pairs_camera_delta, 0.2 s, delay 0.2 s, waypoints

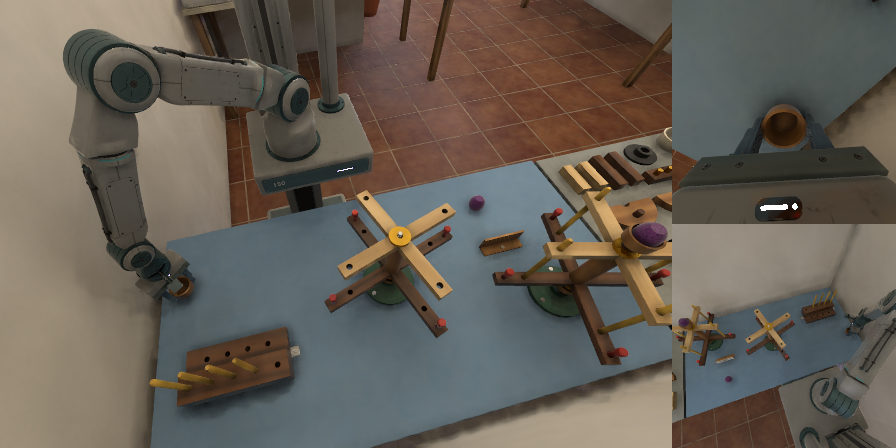R -425 175 823, 4 54 84, -51 73 -44, 56. Base. Camera 799, -5 -53 -84

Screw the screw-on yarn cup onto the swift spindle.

position x=+38 y=-20 z=-21 rotation rx=-0.5 ry=-4.6 rz=-7.2 grip=-10 | base forward=+0 left=+0 turn_left=+0.0
